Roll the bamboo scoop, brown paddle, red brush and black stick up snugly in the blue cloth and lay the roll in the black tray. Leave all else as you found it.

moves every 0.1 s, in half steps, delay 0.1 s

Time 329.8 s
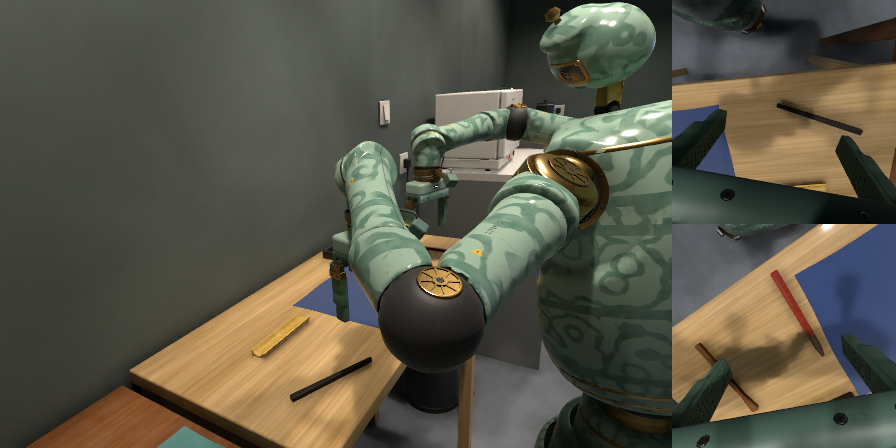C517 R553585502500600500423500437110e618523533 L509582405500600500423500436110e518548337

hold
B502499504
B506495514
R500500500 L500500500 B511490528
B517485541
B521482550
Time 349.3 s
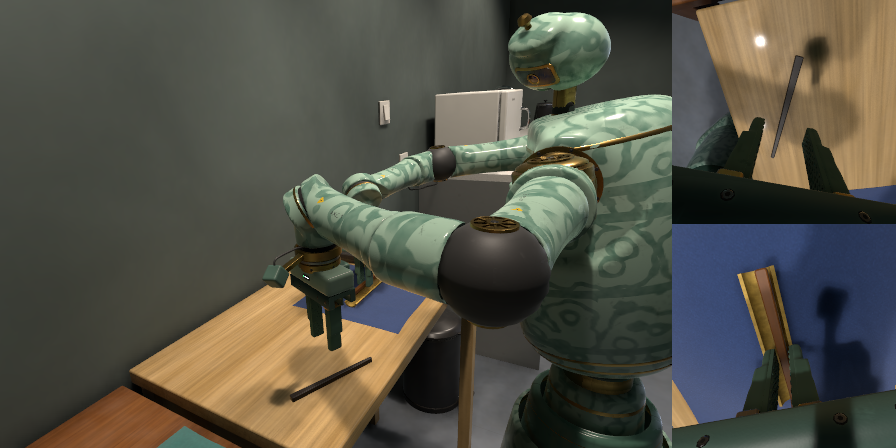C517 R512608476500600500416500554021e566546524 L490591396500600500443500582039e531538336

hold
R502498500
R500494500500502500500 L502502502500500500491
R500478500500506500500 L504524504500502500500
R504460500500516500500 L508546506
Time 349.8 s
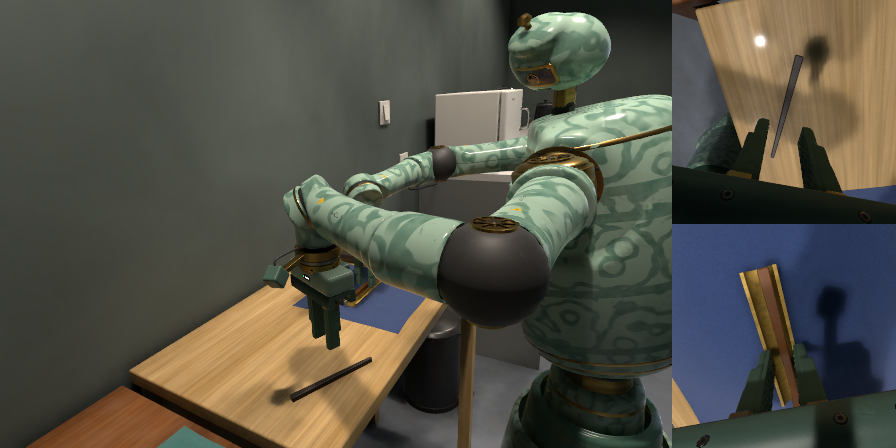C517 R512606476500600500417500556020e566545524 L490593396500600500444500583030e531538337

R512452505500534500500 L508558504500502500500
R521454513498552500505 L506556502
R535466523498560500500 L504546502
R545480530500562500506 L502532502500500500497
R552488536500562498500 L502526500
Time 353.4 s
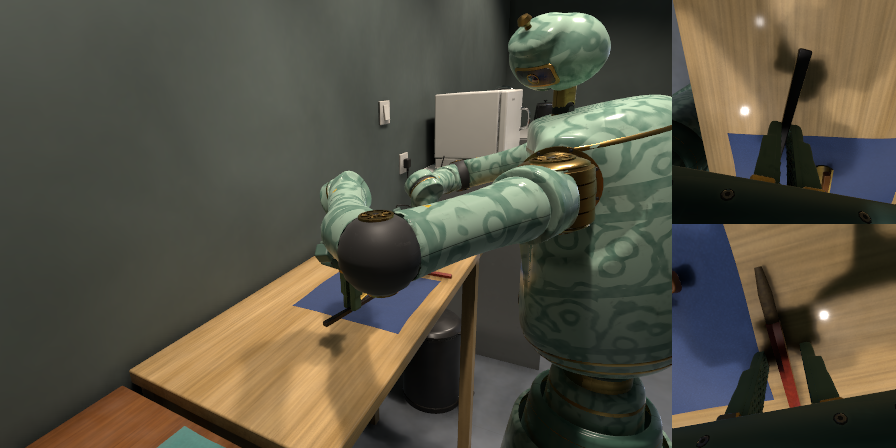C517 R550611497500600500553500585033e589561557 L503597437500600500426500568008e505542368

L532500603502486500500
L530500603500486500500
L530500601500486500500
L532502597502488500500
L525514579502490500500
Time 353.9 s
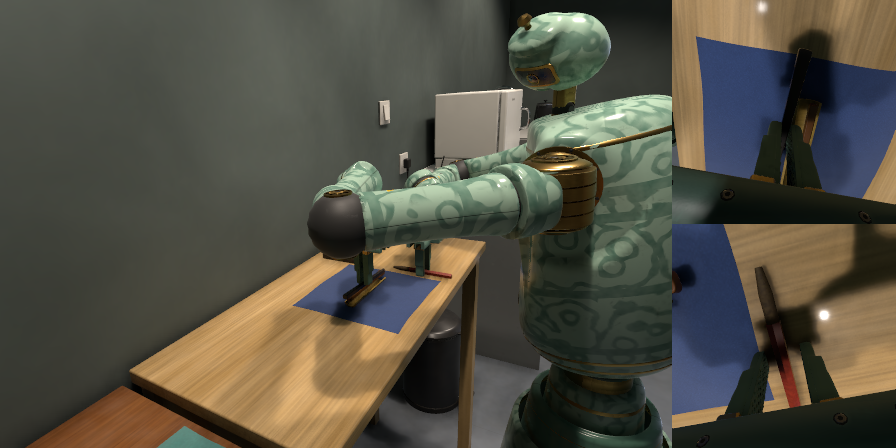C517 R550611497500600500553500585033e590561557 L511597465500600499418501558008e498541396

L518528557502492500500
L509534530
L502530510
L500518500
hold
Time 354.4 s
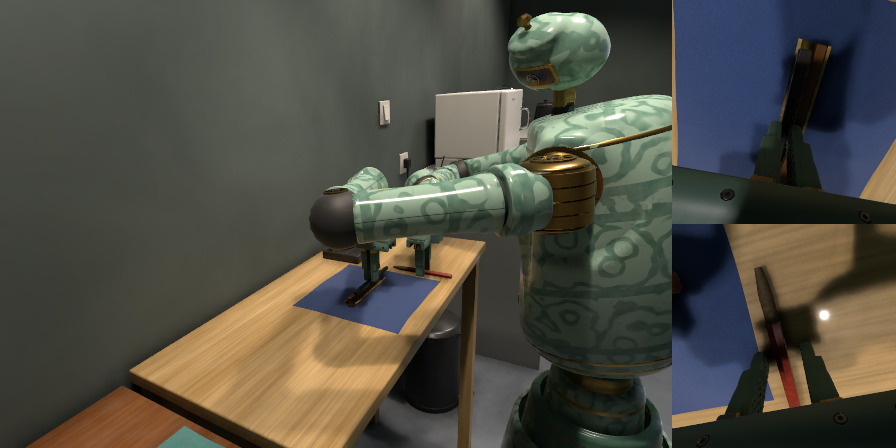C517 R550611496500600500553500585033e590561557 L514604475500600500416500554008e499545405

hold
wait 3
L500498498
hold
hold
hold
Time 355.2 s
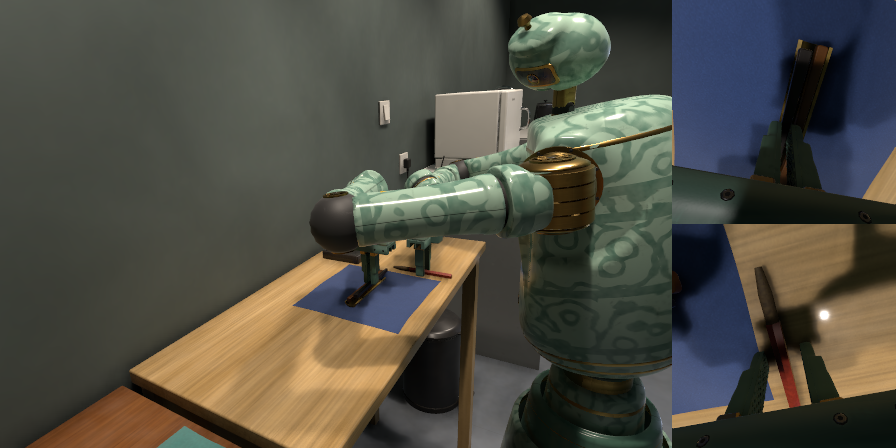C517 R550611497500600500553500585033e590561557 L514604475500600500416500554008e499545404

L502502498
R502498500500500500467 L502504498500500500510
L502504500500500500508
hold
hold
R500494498500498500500 L500496498
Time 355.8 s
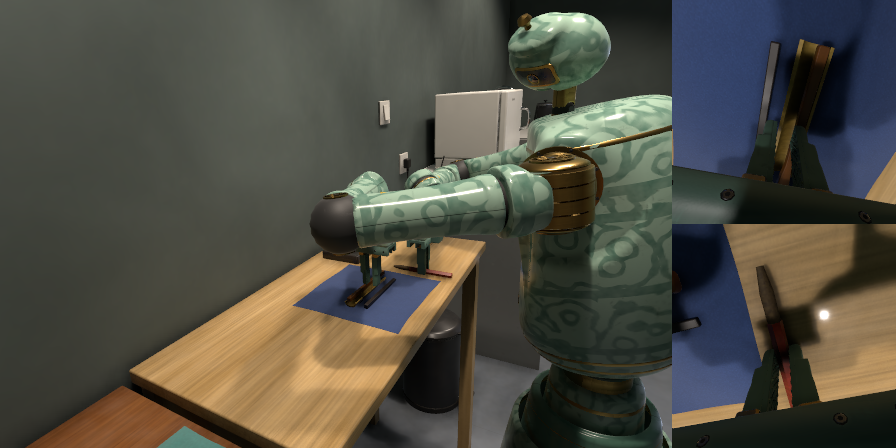C517 R550611497500600500553500585013e590561557 L514605475500600500416500554016e499546404

R500470498500488500500 L500480498
R498446498500472500500 L496462496
R486442495502456500500 L477456485
R470452489502444500500 L455462472500500500503
R449472482500438500500 L432480459
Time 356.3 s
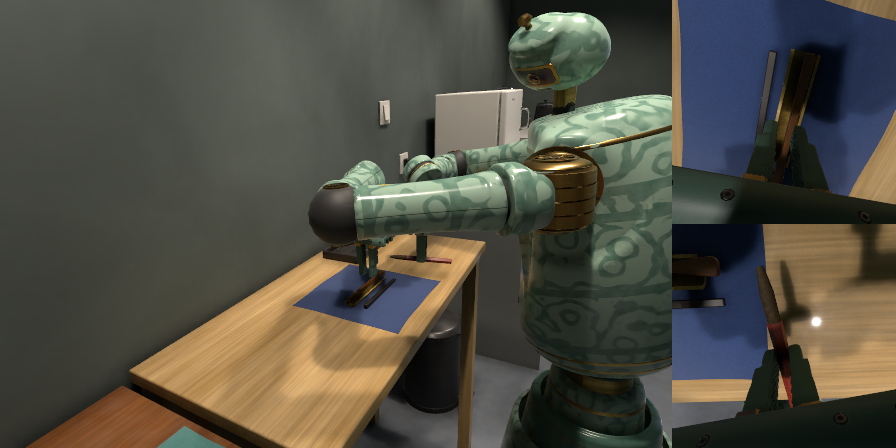C517 R547600495500600500525500597013e585551556 L509597472500600500416500554016e498541400

R435488477500436500500 L420496451500500500504
R429498473500436500500 L416504448
R425498471500436502500 L414504448
R423500473498436502500 L414506448
R423500473498436502500 L416506448500500502503
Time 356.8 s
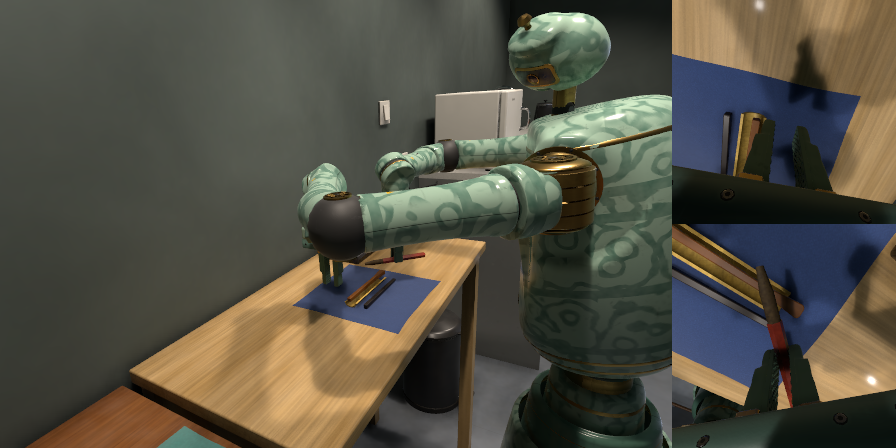C517 R528599489501600500467500594013e574543544 L487598458501600500416501554020e499543387

R423500473500438502500 L418504449
R425502471500436504500e467492433 L426504453
R427504473500436504500 L445502466
R435510477500440502500 L465502479
R453528484500460502500 L484500491
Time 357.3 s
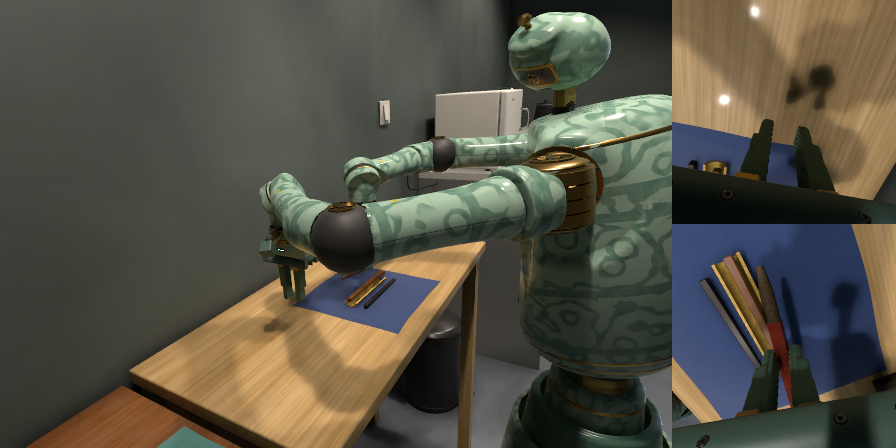C517 R509600482501600500421501561013e566540526 L470599448501600500416500554023e501544382

R472546491500480502500
R488548497 L500498500
R496538498
R502520500
R502506500
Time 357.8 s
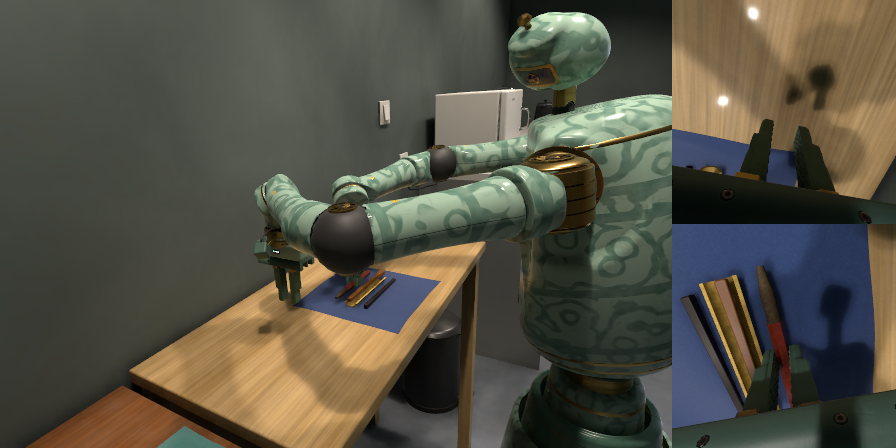C517 R505610480500600500416500554013e565545520 L469599447500600500416500554023e501544382

hold
hold
R502502500
R502504500500500500510
R500504500500500500507
R500500500
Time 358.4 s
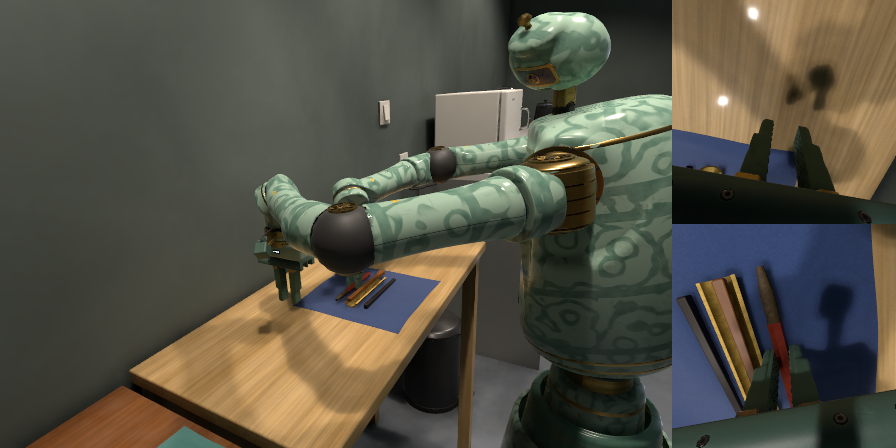C517 R505611480500600500416500554023e565546520 L469599447500600500416500554023e501544382

hold
R502494500
R502478500
R500458502 L502498504
R499444518 L509500524
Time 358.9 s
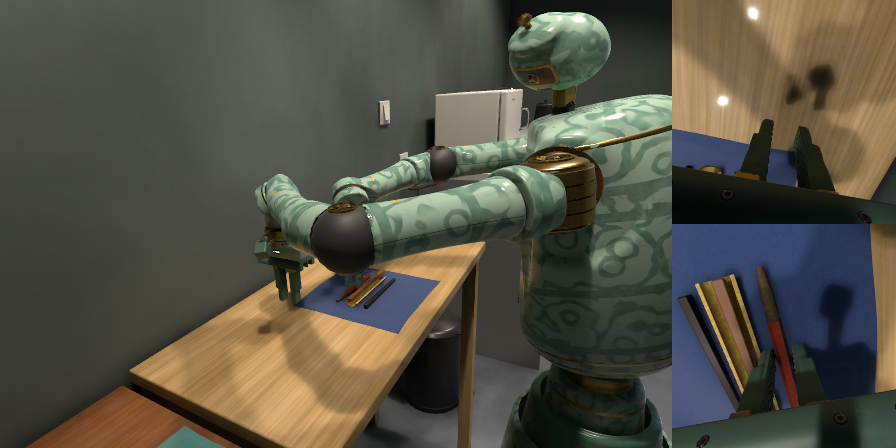C517 R505608480500600500416500554020e565543521 L469599447500600500416500554023e501544382

R498444538 L516504545
R493468568 L523508567
R490496589500500500503 L527510581
R488514599 L528512583
R490520595 L525514575
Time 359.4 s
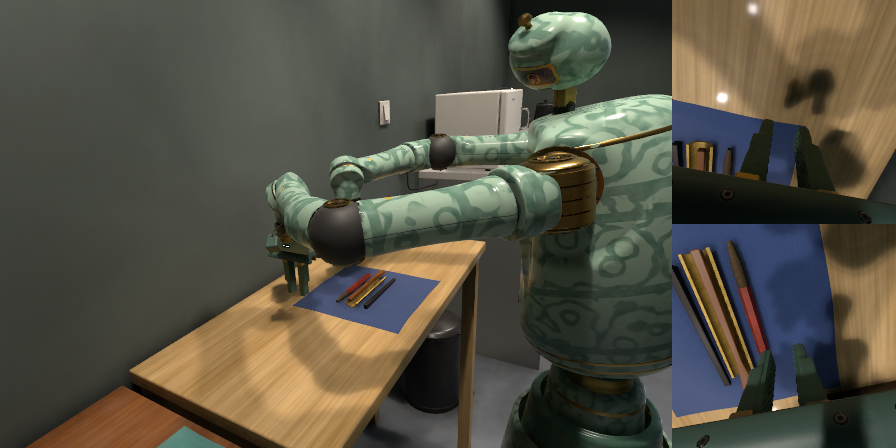C517 R503600496500600500416500554023e567539530 L474601463500600500416500554023e499545396

R493528570 L518522549
R496536540 L509530526
R497536516 L504532508
R498530504 L502528500
R502518500 L502514500
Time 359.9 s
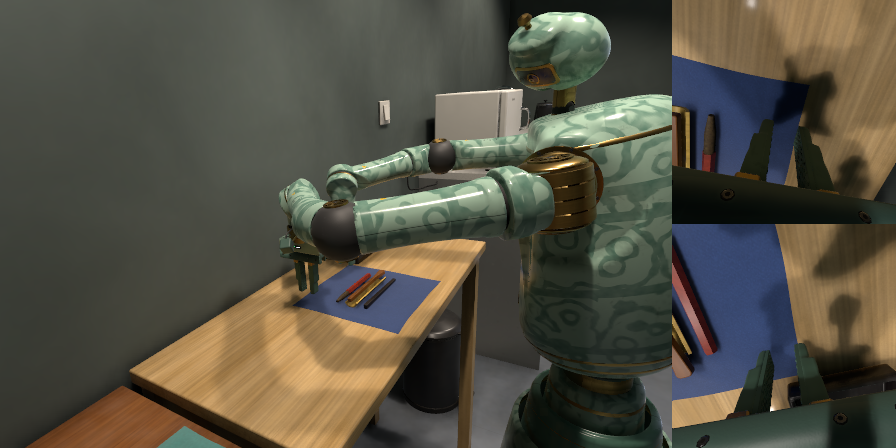C517 R501609509500600500416500554023e569544533 L477608472500600500416500554023e499550403

L502504500
hold
hold
hold
R502504498 L502504498
R506510496 L504510496
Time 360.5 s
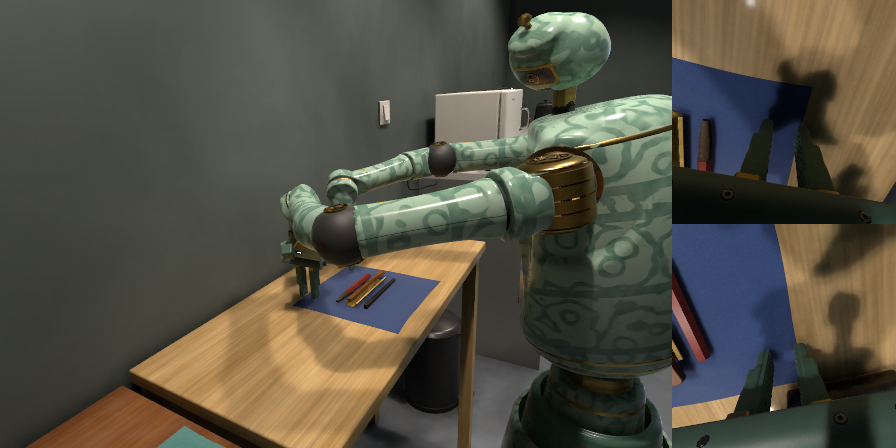C517 R501610509500600500416500554023e569545533 L477609472500600500416500554023e499550403

R506510496 L504512498
R502508498 L502508500
R500506500
R500506500500500500490 L502506500500500498490
R500506500500500500490 L502506500500500498490
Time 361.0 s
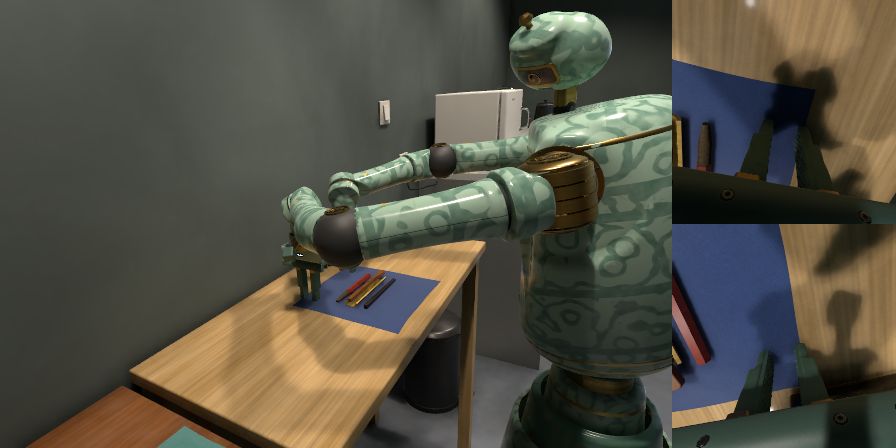C517 R502612509500600500416500554017e569545533 L478611472500600500416500554020e499551403

R500506500500500500494 L500504500500500500494
R500504500500500500494 L500504500500500500494
R500504500500500500495 L500504498500500500495
hold
hold
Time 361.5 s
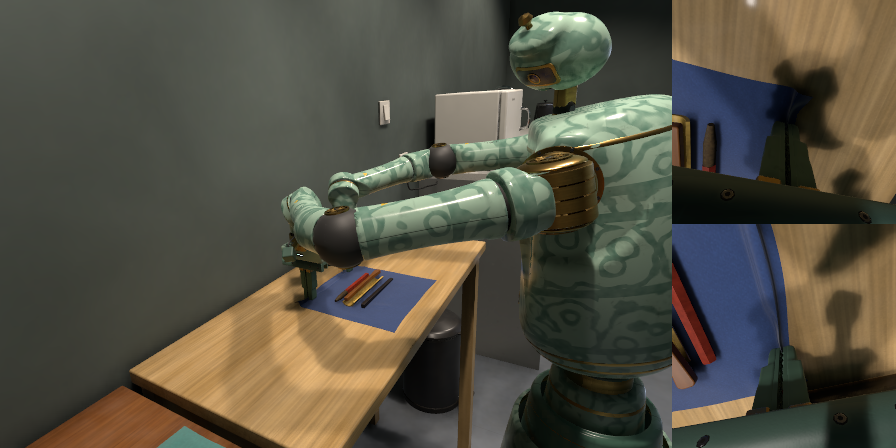C517 R502612509500600500416500554002e569545533 L478611472500600500416500554002e499551403

hold
R504478498 L506478496
R510454494 L512450491
R519438487 L523432483
R531440481 L537436476
